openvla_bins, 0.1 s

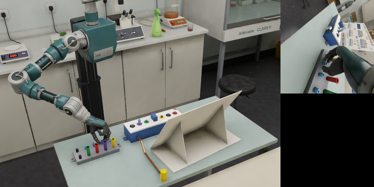R -191 229 1489, 16 98 14, 94 -20 28, 17, tips 15 30 125, 24 62 126, 7 63 125, -10 40 66, -21 39 60. Base. Camera 968, -4 -87 -49

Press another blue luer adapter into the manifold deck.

128 128 128 128 128 128 21 128 129 128 128 127 128 128 127 128 128 128 128 128 128 128 128 128 128
